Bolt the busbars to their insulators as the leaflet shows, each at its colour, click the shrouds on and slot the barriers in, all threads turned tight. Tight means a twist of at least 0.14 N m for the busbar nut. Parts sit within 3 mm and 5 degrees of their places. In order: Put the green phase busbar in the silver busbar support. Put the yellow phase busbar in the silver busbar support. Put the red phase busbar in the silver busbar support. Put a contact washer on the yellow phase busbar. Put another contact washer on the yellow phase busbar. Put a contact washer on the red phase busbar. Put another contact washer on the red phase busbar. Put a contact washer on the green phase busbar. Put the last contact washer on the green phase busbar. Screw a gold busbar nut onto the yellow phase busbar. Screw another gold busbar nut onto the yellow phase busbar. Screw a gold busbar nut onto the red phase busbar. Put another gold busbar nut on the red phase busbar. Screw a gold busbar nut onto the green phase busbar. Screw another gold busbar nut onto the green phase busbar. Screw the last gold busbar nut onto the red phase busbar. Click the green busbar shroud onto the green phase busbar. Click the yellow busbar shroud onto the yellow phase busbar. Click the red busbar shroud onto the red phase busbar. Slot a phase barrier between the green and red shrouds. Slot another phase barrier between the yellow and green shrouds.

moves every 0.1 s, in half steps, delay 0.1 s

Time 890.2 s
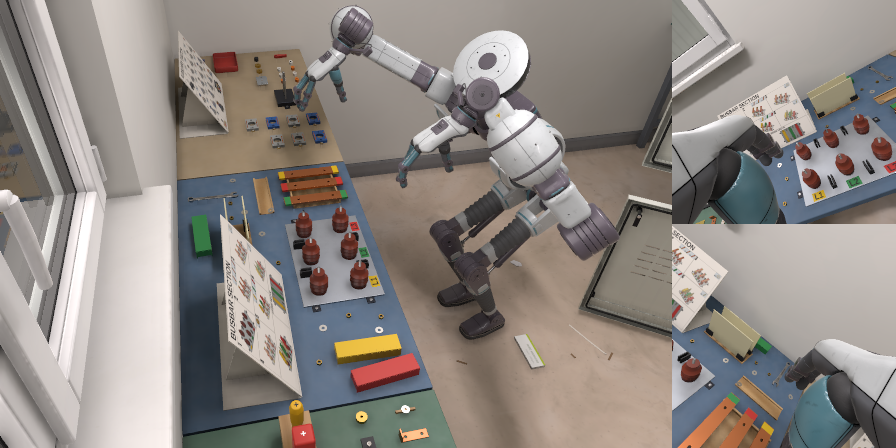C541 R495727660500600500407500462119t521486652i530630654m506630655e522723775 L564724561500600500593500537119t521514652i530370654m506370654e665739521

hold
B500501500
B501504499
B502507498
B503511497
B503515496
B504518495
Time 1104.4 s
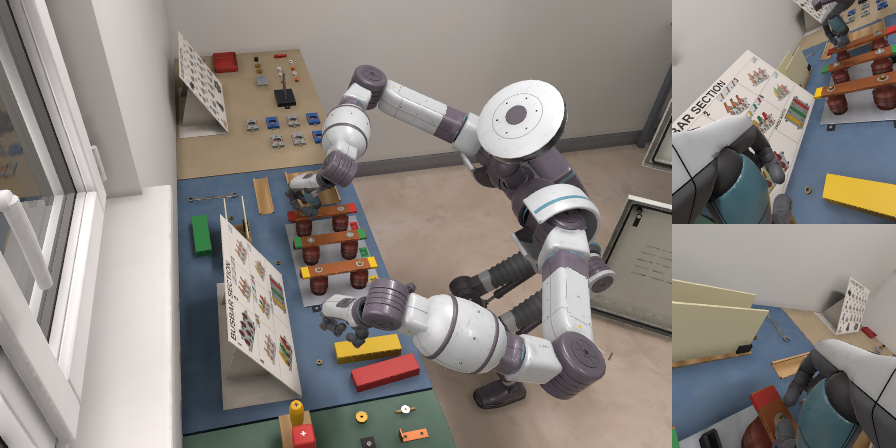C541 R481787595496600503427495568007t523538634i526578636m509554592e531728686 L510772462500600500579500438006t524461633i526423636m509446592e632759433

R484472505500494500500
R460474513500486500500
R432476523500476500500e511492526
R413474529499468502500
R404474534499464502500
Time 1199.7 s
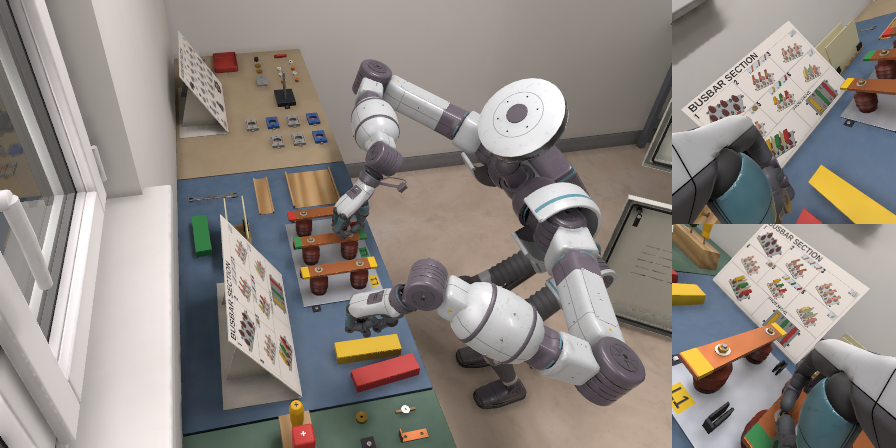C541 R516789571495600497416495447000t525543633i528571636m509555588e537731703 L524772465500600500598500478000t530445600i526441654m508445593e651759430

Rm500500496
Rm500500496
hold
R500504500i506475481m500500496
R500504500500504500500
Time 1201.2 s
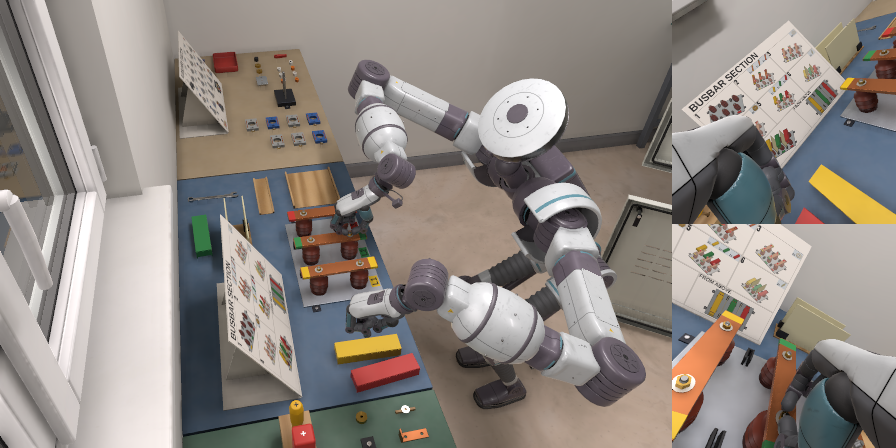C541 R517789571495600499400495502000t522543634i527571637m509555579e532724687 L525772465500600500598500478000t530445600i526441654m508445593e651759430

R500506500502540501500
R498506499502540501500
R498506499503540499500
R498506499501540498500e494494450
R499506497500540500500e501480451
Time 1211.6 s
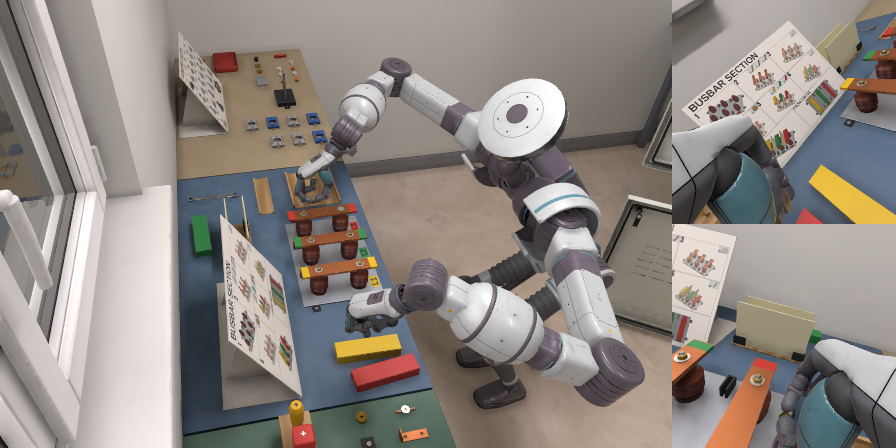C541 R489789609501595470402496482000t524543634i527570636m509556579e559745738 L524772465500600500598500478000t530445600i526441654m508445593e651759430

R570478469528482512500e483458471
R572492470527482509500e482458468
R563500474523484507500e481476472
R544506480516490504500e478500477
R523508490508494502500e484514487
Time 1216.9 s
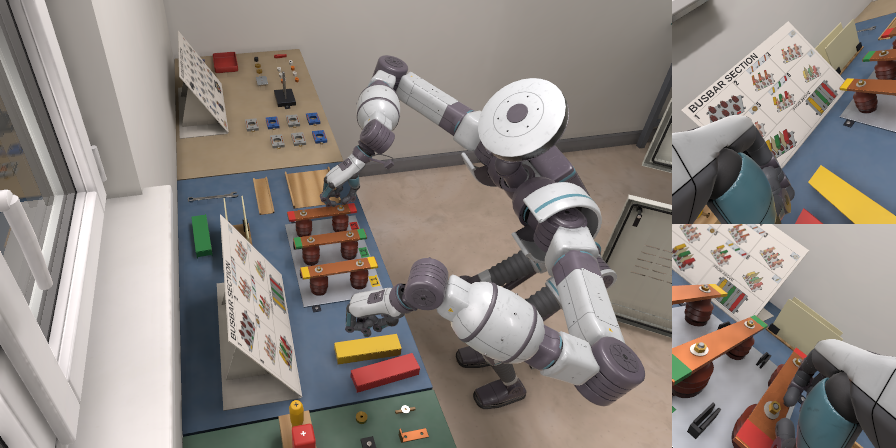C541 R507789605493600496408492462007t524539633i526578635m509554593e554741733 L525772465500600500598500478000t530445600i526441654m508445593e651759430

R520500452
R541500474e489484481
R536502505t506504499
R509500539t502501500
R481500546
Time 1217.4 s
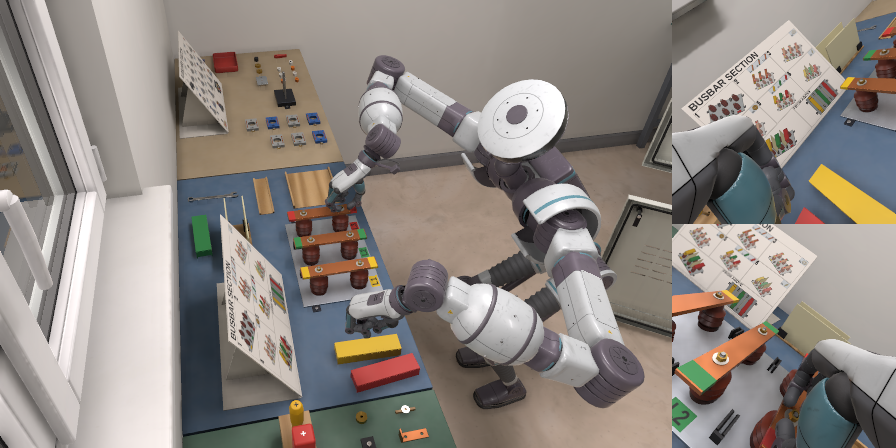C541 R513789600492600497408492462007t525539633i526578635m509554593e550739728 L525772464500600500598500478000t530445600i526441654m508445593e651760430

R461502527t499500500
R465502493
R490500459e473486466
R518500453e472482459
R540500475e489486481
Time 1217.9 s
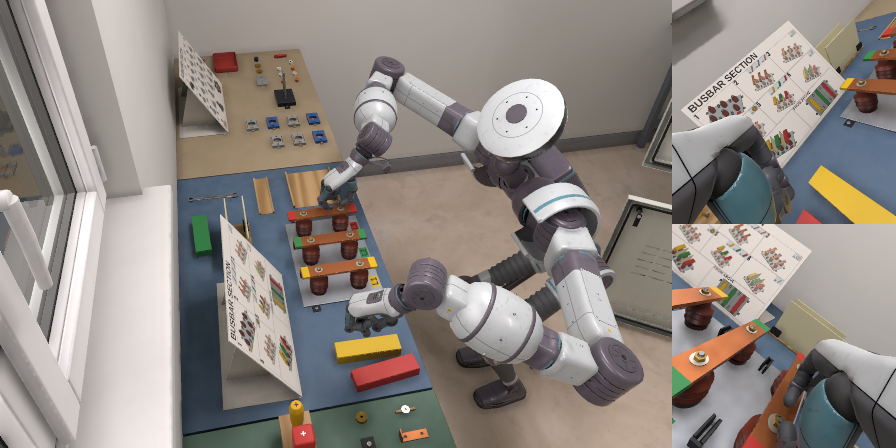C541 R507789601493600497408492462010t519535634i526578635m509554593e551741729 L524772465500600500598500478000t530445600i526441654m508445593e651759430

R536502505t505504499
R508500538t502501500
R481500546
R461502527t499500500
R465502493
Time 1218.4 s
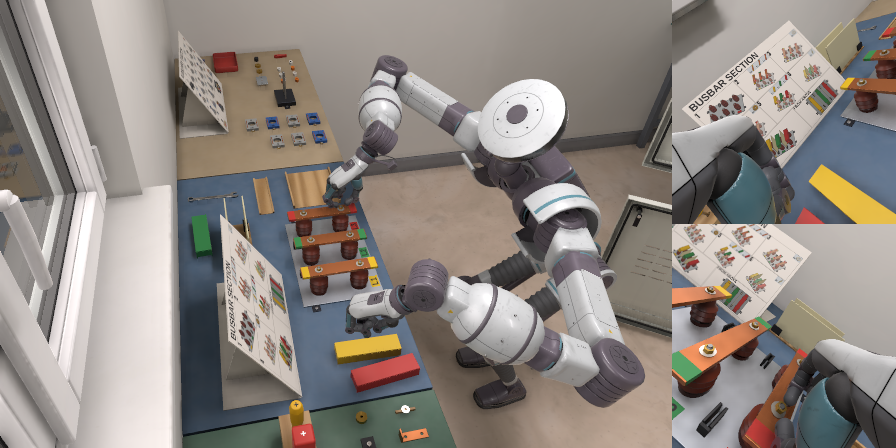C541 R510789605493600497408492462007t525539633i526578635m509554593e553741732 L525772465500600500598500478000t530445600i526441654m508445593e651760430

R490502459e473486466
R518500453
R540498475t503502500
R536502505t506504499
R508502538t502501500
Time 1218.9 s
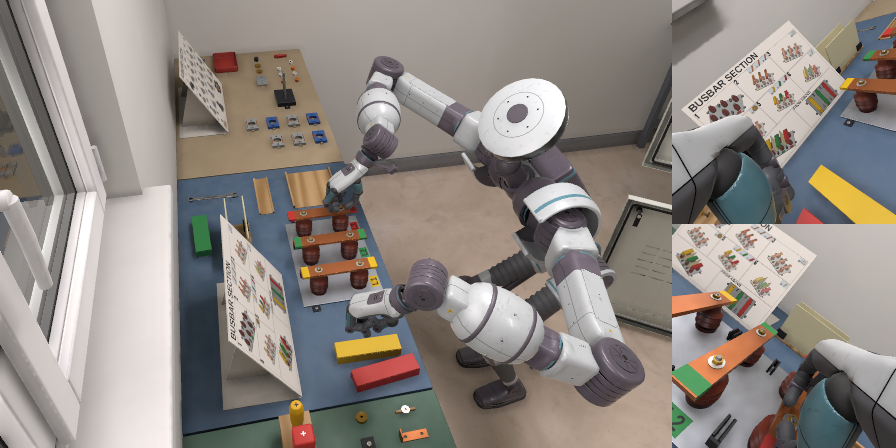C541 R512789599493600497408492462007t523538633i526578635m509554593e550739727 L525772464500600500598500478000t530445600i526441654m508445593e651759430

R481500546
R463500528e514504516
R465500493
R490500459
R510500449
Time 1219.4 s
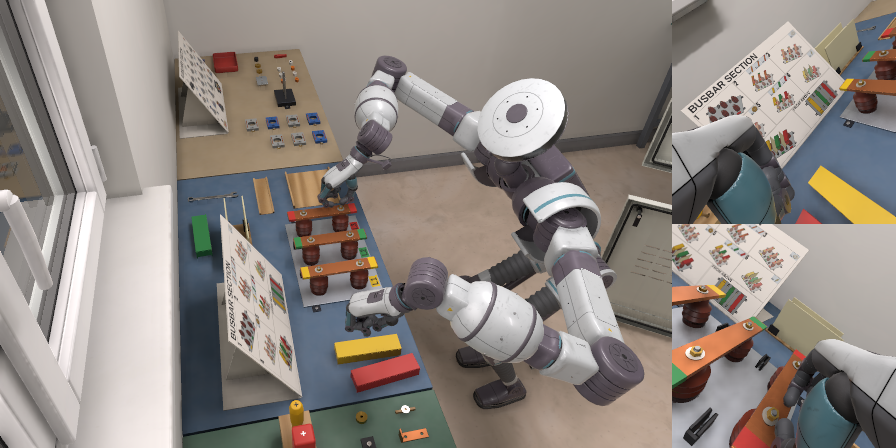C541 R506789603493600496408492462007t524538634i526578635m509554593e553741732 L524772465500600500598500478000t530445600i526441654m508445593e651759430

R512500468
Rt505505498
Rt502505498
Rt501504498
R508500502t500504499
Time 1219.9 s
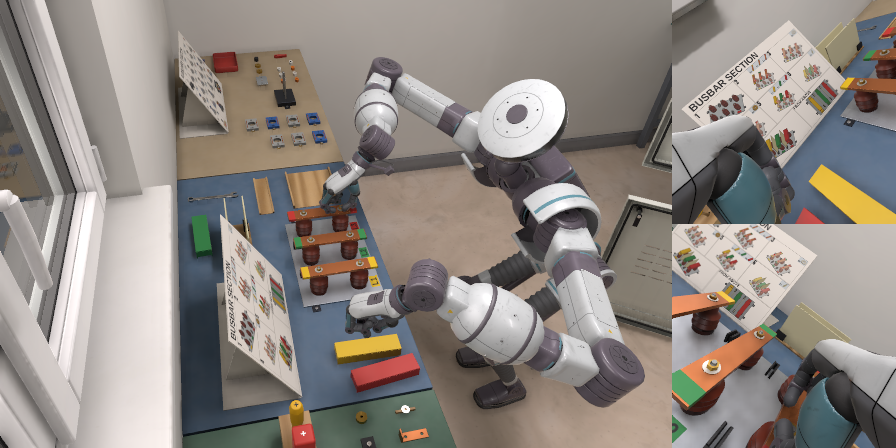C541 R508789597493600497408492462008t526538633i526578635m509554593e548740726 L524772464500600500598500478000t530445600i526441654m508445593e651759430

R528500507t499503499
R530500520t499501500e519496521
R508500540t499498501e532502539
R482498545
R462502525
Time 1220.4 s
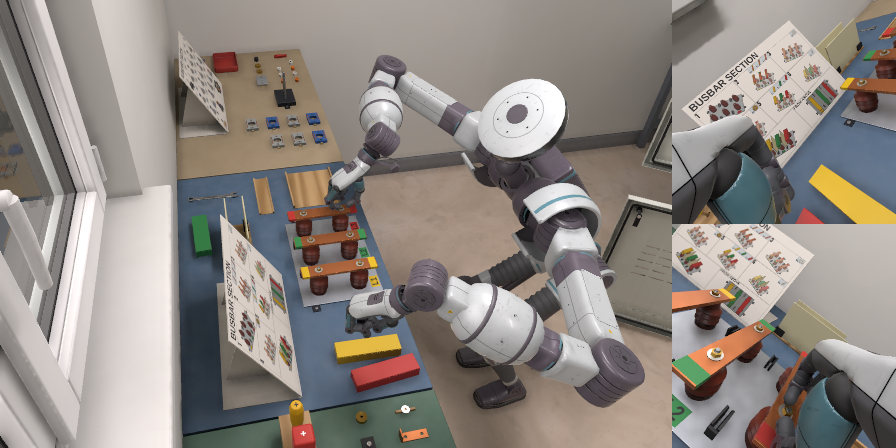C541 R512789603492600497408492462006t525540633i526579636m509554593e552740730 L525772464500600500598500478000t530445600i526441654m508445593e651759430

R463502492
R490502459
R520500452
R541500474e489484481
R536500505t505504499
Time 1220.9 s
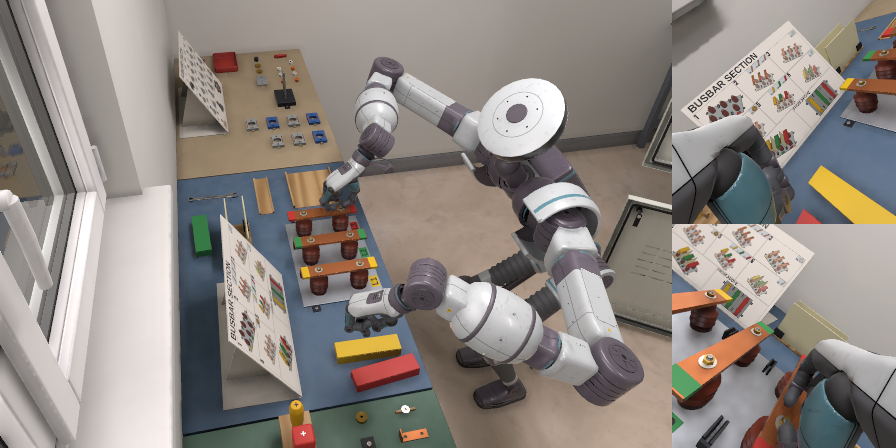C541 R510789599493600496408492462009t522537634i526578635m509554593e550740728 L524772465500600500598500478000t530445600i526441654m508445593e651759430

R510500537t501501500
R481500546
R460502529
R463502492
R491502457e471484460
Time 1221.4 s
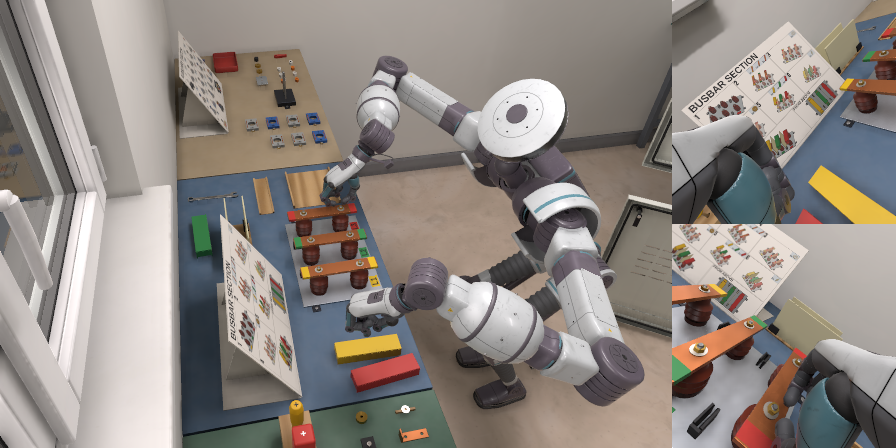C541 R507789605493600496408492463007t525539633i526578635m509554593e554742733 L525771465500600500598500478000t530445600i526441654m508445593e651760430

R518500451502500501500
R541498474
R536502505t505504499
R509502539t501502499
R480500548
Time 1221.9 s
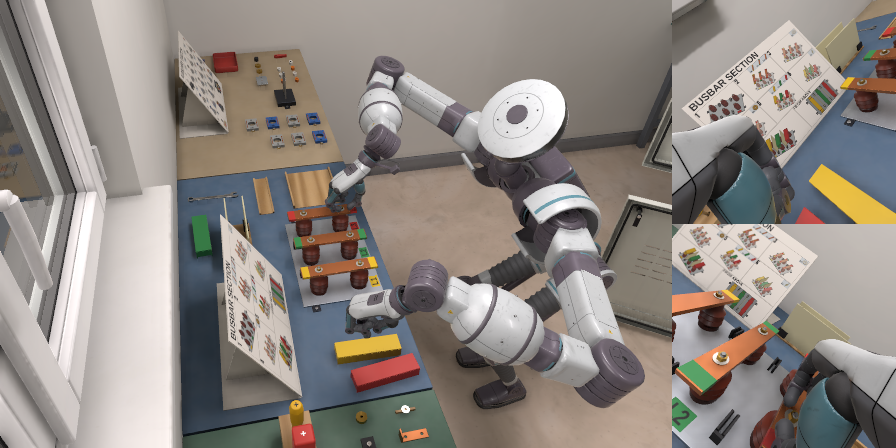C541 R513789600492600497408492462007t525539633i526578635m509554593e550739728 L525772464500600500598500478000t530445600i526441654m508445593e651760430

R461500527t499500500e512508515
R465500493e492492489
R491500457
R518500451
R541500474t505503499
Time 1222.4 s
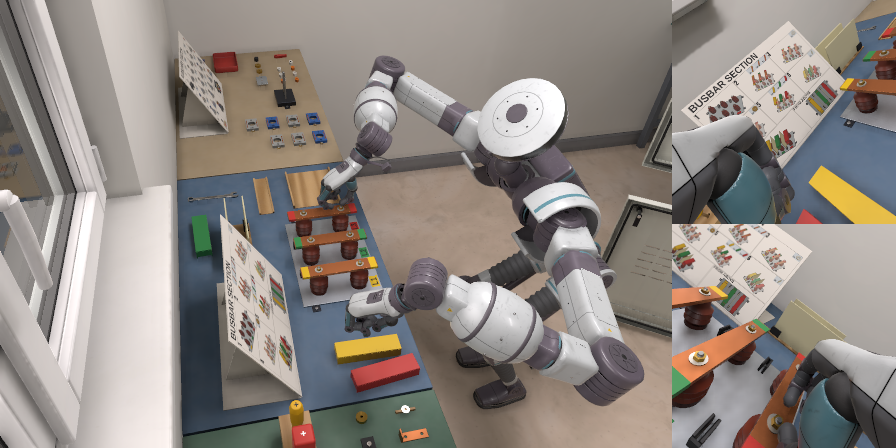C541 R507789601493600497408493462010t519535634i526578635m509554593e551740729 L524772465500600500598500478000t530445600i526441654m508445593e651759430

R536500505t506504499
R509500539t502502499
R481500546t500501500
R461502527t499500500e514502516
R465500493e492494489
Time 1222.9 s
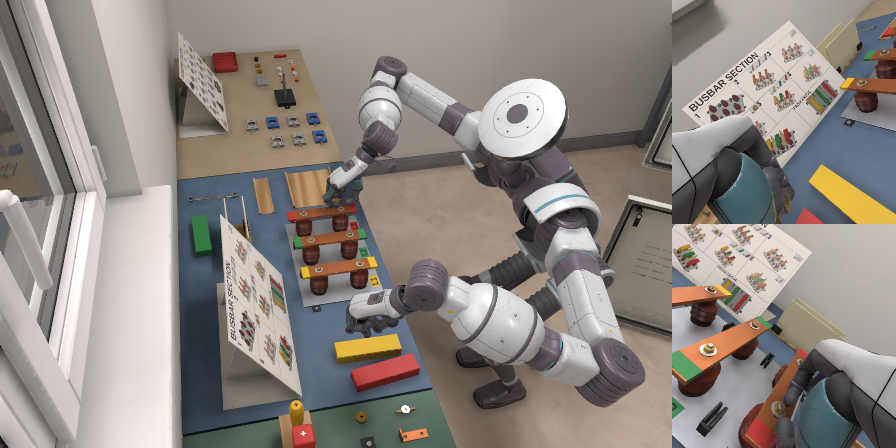C541 R510789605493600497408492462006t525539633i526578635m509554593e553741732 L525772465500600500598500478000t530445600i526441654m508445593e651759430

R492500460e473490466
R518500453e472486463
R539498473
R536502505t505504499
R509502539t501501500
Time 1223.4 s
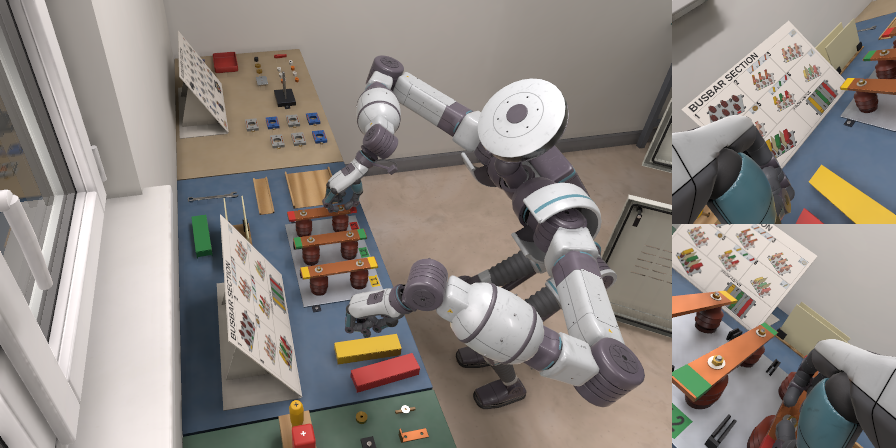C541 R512789599493600497408492462007t524538633i526578635m509554593e550739727 L525772464500600500598500478000t530445600i526441654m508445593e651759430

R481500546
R460502529
R465500493
R491500457e473484466
R514500451
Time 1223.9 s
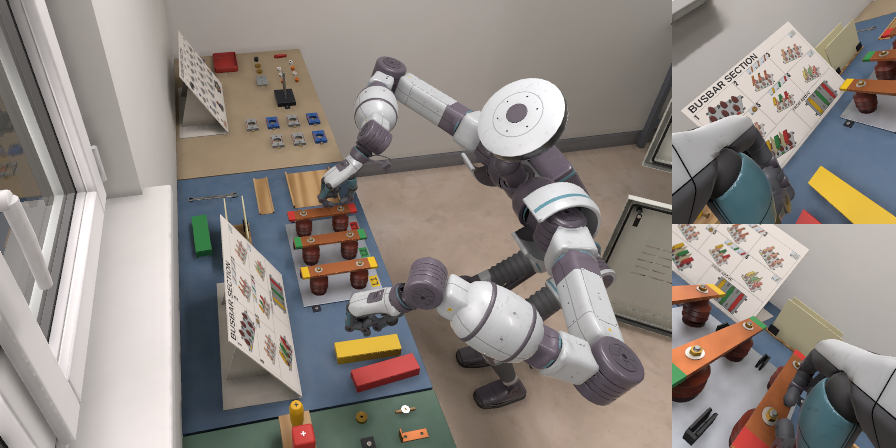C541 R506789603493600497408492462007t524538633i526578635m509554593e553742731 L524772465500600500598500478000t530445600i526441654m508445593e651759430

R526500475
R525500495t510503500
R512500504501502498500t510503499
R499500511503502495500t503501500
R494500511t500499500
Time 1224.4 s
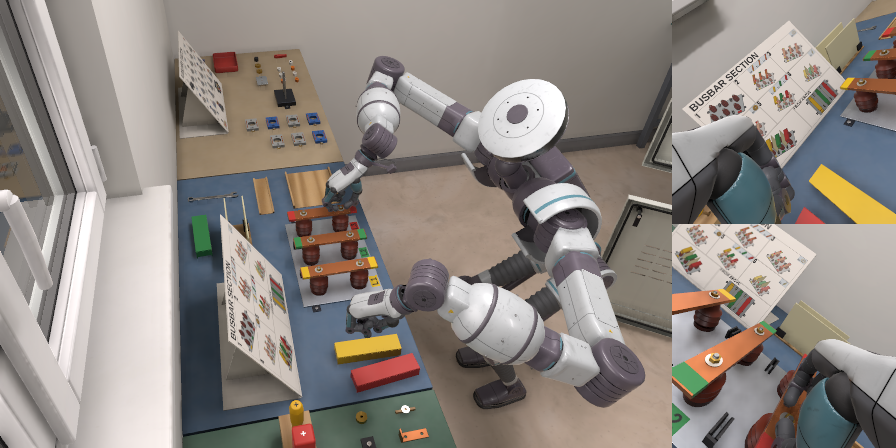C541 R510789600494600497408493462006t525539633i526578635m509554593e550740728 L525772464500600500598500478000t530445600i526441654m508445593e651759430

hold
Rt499500500
hold
hold
hold
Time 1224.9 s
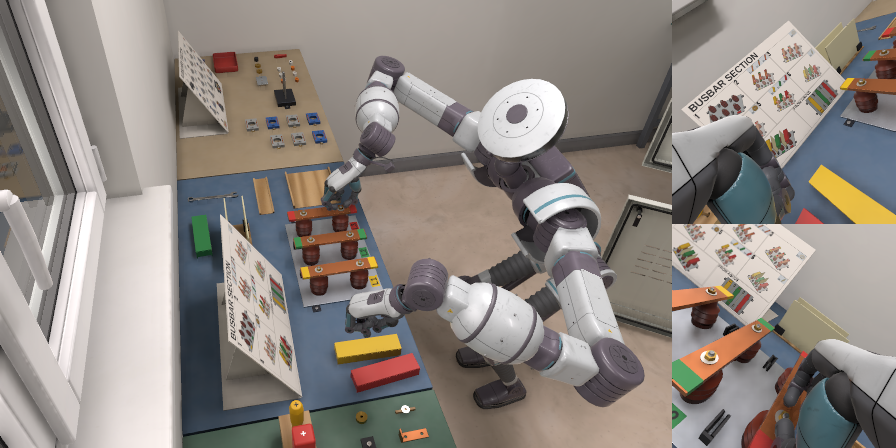C541 R510789601495600498407495463007t525539633i526578635m509554593e551740728 L525772465500600500598500478000t530445600i526441654m508445593e651759430

Rt499503500i500497500
Rt500505500i501495500
hold
Rt500503500i500495500
Rt500498500i500495500
Ri500495500
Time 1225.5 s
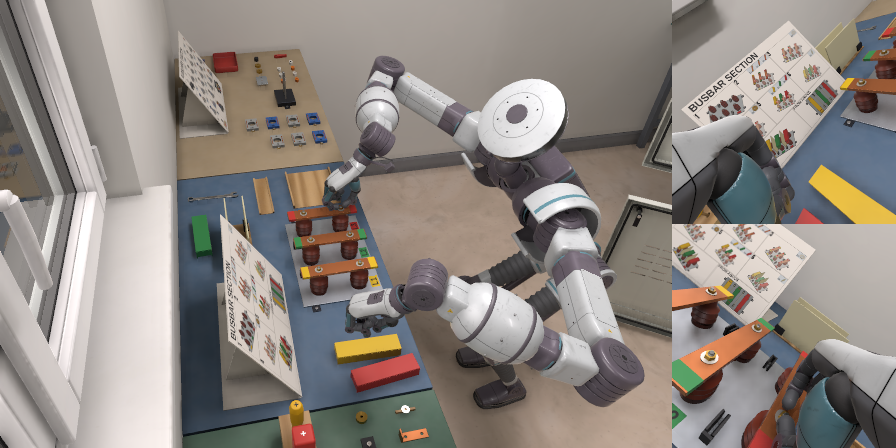C541 R510789601495600498407495463000t524543634i527572635m509554593e551740728 L524772465500600500598500478000t530445600i526441654m508445593e651759430

Rt500502499i500498499
Rt501513494i502490493m500500498
R502500501t503522489i504482488m500499496
Rt503523488i504480487
Rt503524487i505477485m500500496
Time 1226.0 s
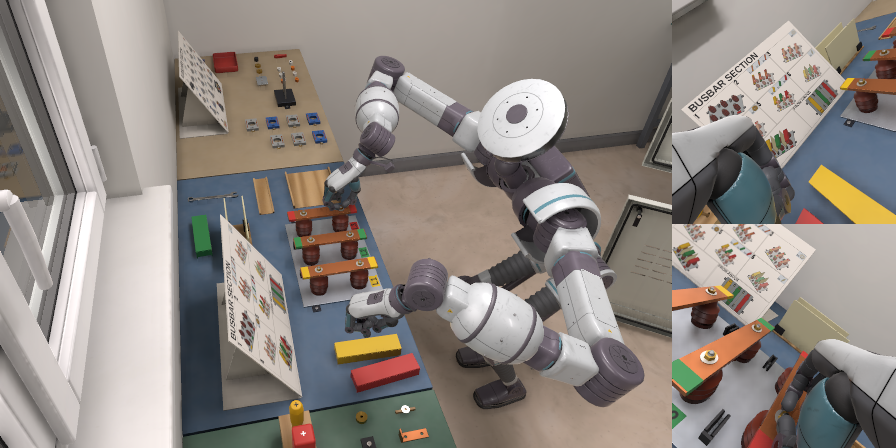C541 R510789601495600498407495463000t524543633i527571636m509554591e551740728 L524772465500600500598500478000t530445600i526441654m508445593e651759430

Rt503526485i505475483m500500496
Rt503526484m500500496
Ri505475482m500500496
Rm500500496
R500502500
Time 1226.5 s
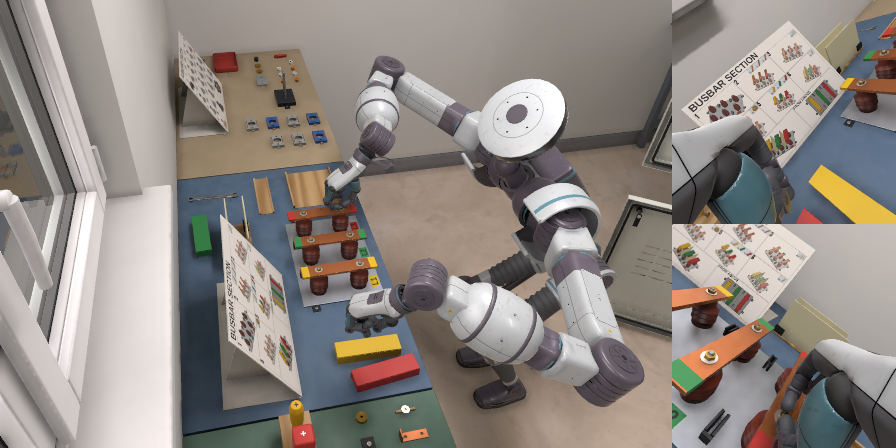C541 R510789601495600498407495463000t524544634i527571636m509554584e551740729 L524772465500600500598500478000t530445600i526441654m508445593e651759430

R500504500m500501497
R500506500500506500500
R500506500500520500500
R500506500500534500500m500501498e481482468
R500506500500538500500
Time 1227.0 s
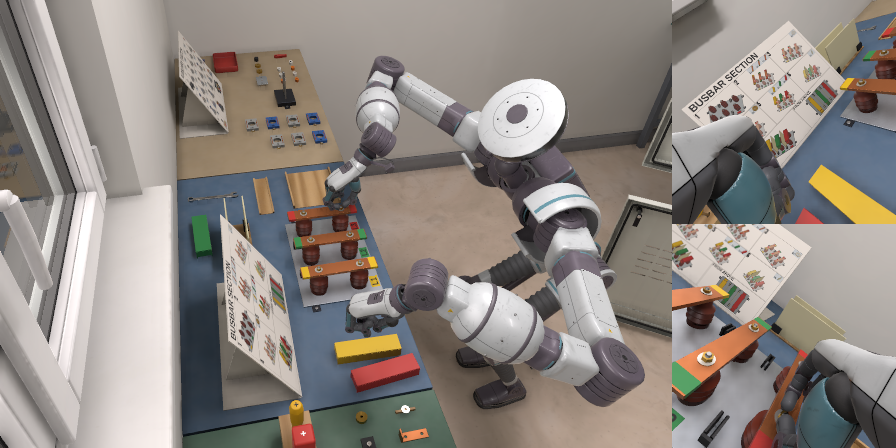C541 R510789601495600498405495468000t524544634i527571636m509555580e550739727 L525772465500600500598500478000t530445600i526441654m508445593e651759430

R501506498501540498500
R500506500501540498500
R500506500500540500500e476478454
R500506500502540501500
R500506500503540499500
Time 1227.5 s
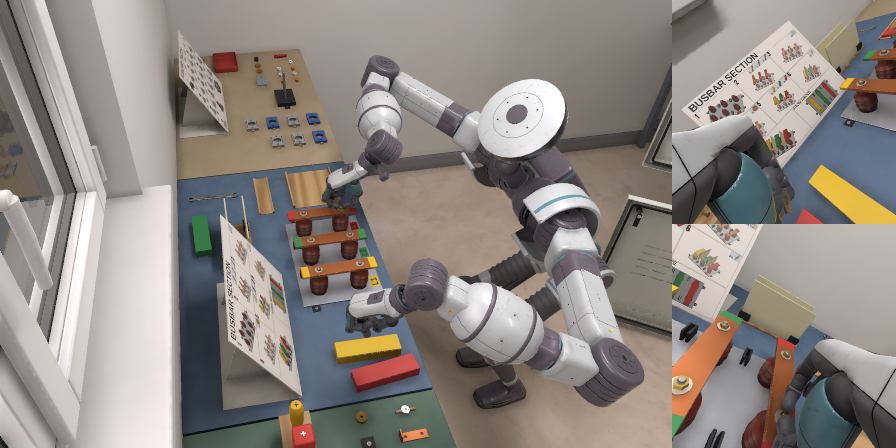C541 R510789602495600499400495504000t524543634i528571636m509556578e544734717 L525772465500600500598500478000t530445600i526441654m508445593e651760430

R500506500501540498500
R500506500500536500500e480488456
R500506500502526501500
R500506500502518501500
R499506502501516498500
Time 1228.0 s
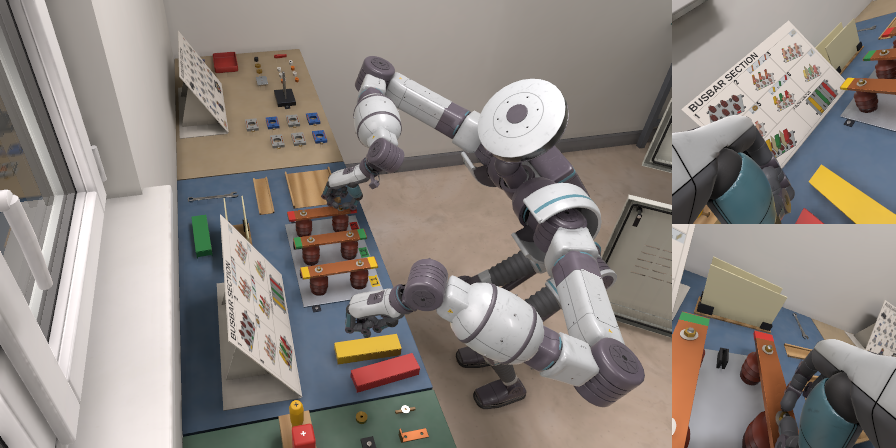C541 R510789601495600501406495534000t521543634i528571637m509556578e539730707 L525772465500600500598500478000t530445600i526441654m508445593e651759430

R499506502501514498500
R499506502500514500500t508526484
R499506502500518500500
R500506500500528500500e490488468
R500506500502536501500e493464456
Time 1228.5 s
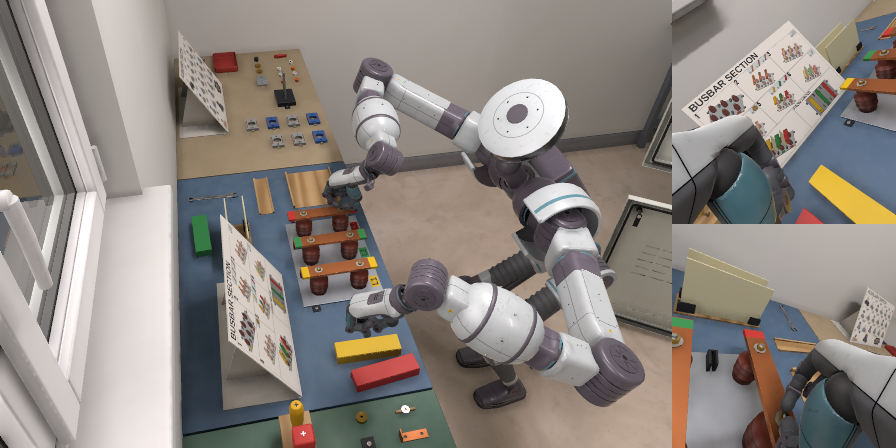C541 R510789601495600502412495547000t520543634i528571637m509556578e537730703 L525772465500600500598500478000t530445600i526441654m508445593e651759430

R498506499503540499500e495456453
R498506499501540498500e501450451
R498506499500540500500e501458455
R498506499502534501500t511526484
R496506498503518499500
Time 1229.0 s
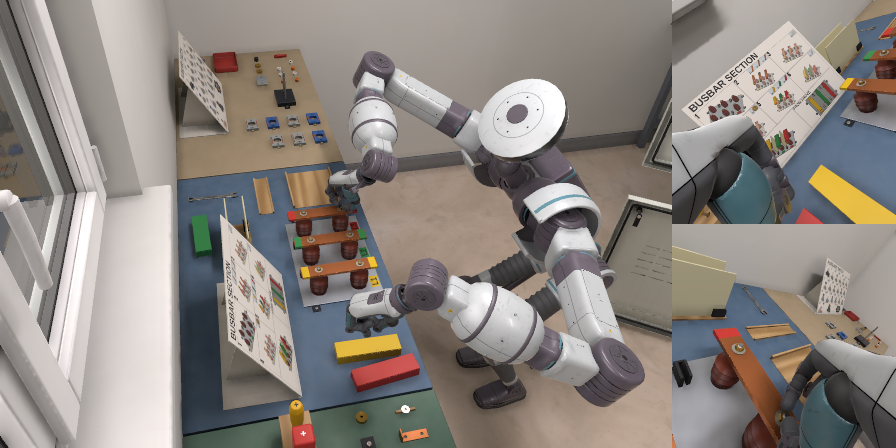C541 R511789602496600503433495574000t519544633i528570636m509556578e536719692 L525772465500600500598500478000t530445600i526441654m508445593e651760430

R496506498501506498500
hold
hold
R496506498500516500500i505476484e503478481
R496506498500530500500e506464467
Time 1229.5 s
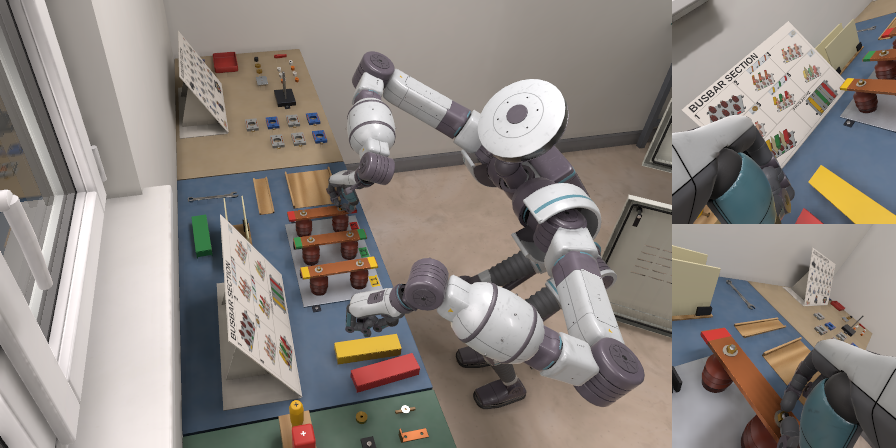C541 R511789602497600504440495580000t519544633i528570636m509556578e536719690 L525772465500600500598500478000t530445600i526441654m508445593e651760430

R496506495500536500500
R496506495500536500500e495490466
R495506497500536500500t512526484e500478464
R495506497502536501500e506468462
R493506496503536499500e502478465
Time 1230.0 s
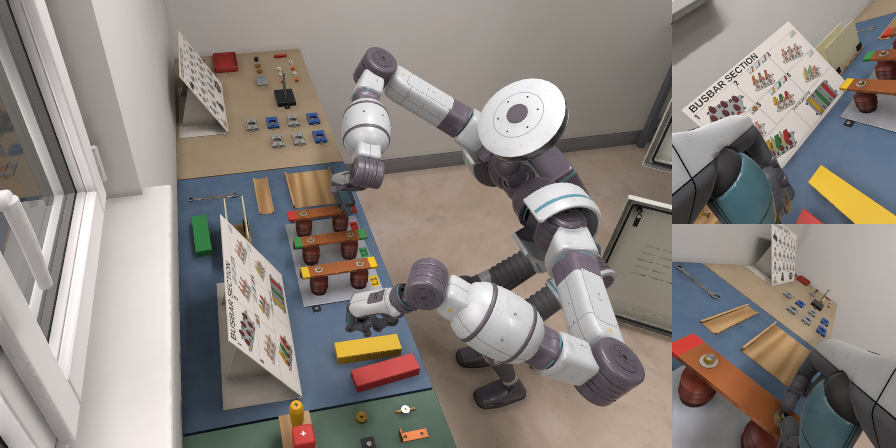C541 R512789602498600504468495595000t519544633i527570636m509556578e537712682 L525772465500600500598500478000t530445600i526441654m508445593e651759430

R498502499500496500500e499504506
hold
hold
hold
R495502497
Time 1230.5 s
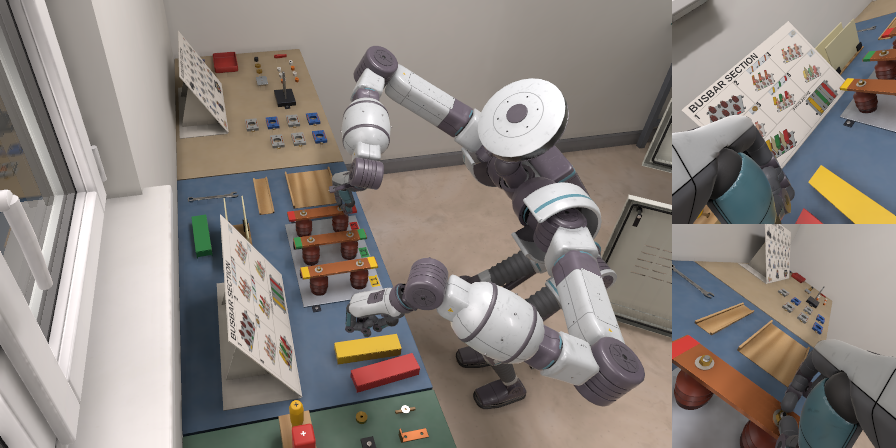C541 R512789602498600504469495595000t521544634i527570636m509556578e537710681 L525772465500600500598500478000t530445600i526441654m508445593e651759430

R498502499500500500500
hold
Rt511527483i505477484
hold
Rt510524485i505479486
Rt505512494i502490494
Rt499500500i499500500
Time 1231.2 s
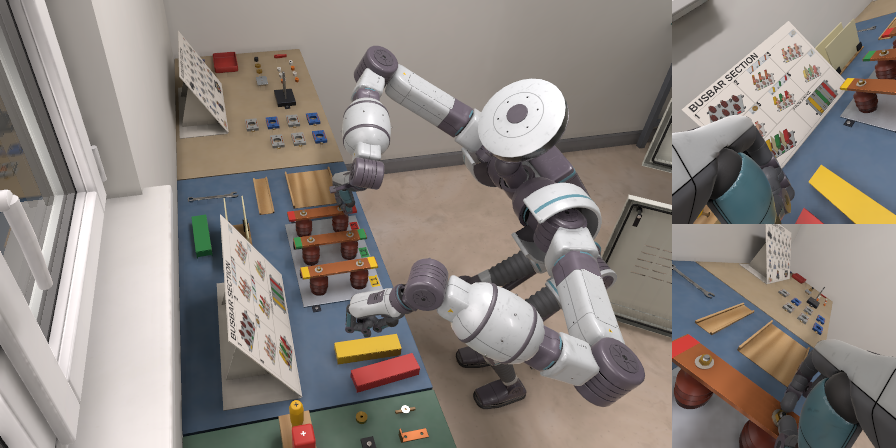C541 R512789602498600505468495595000t522544634i527570636m509556578e537710682 L525772465500600500598500478000t530445600i526441654m508445593e651759430

Rt500499500i500501500
hold
Rt500498500i500502500
R500500500t500497500i500503500
Rt501494500i499507500m500499502
